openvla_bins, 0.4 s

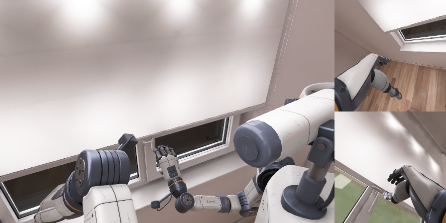R -42 189 898, -40 -25 88, -12 -94 -32, 33, tips 15 23 124, 21 71 126, 4 71 126, -13 71 122, -28 73 109. L -179 228 428, 1 87 49, 94 16 -30, 96, tips 15 12 123, 21 -106 124, 4 -106 125, -13 -107 122, -28 -104 102. Camera 1923, -1 -87 -49

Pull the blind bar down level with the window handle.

done
